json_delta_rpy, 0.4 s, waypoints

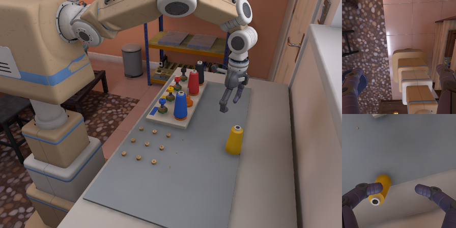R 129 -712 1001, 0 0 -100, 94 -33 0, 51, tips 0 -34 132, 0 33 133. L 454 134 1057, 0 0 -100, 0 -100 0, 126, tips 0 75 146, 0 -74 147. Base. Camera -581 -748 1480, 75 27 -60, 34 -94 0

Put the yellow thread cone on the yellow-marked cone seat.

{"right": {"position": {"x": -69.1, "y": -38.9, "z": -19.1}, "rotation": {"roll": -0.4, "pitch": 0.2, "yaw": 0.0}, "thumb": {"thumb_x": 0.0, "thumb_y": -0.1, "thumb_z": 0.0}, "index": {"index_x": 0.0, "index_y": 0.5, "index_z": -0.5}}, "left": {"position": {"x": -0.1, "y": -0.3, "z": 0.1}}, "base": {"forward": -0.2, "left": -0.1, "turn_left": 0.0}}
